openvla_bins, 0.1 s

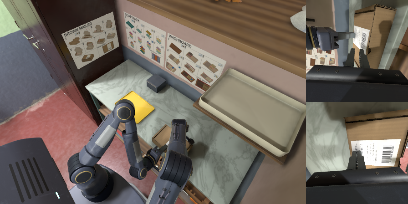R 165 222 1041, 15 46 88, -67 70 -25, 2. L 69 268 980, 64 -32 70, -25 77 58, 12. Base. Camera 1845, 0 -60 -80

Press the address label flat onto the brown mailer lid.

121 132 123 124 125 130 68 118 117 128 119 121 133 28 128 128 128
